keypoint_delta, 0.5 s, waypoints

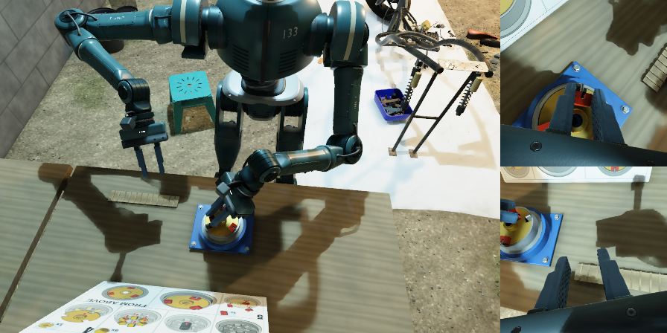R -242 705 454, 18 70 -69, -97 1 -24, 32. L -80 756 344, -60 74 -29, -42 1 91, 19. Base. Camera 1703, 2 83 56, 100 -2 0

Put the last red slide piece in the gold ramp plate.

L492502497502498491497498502
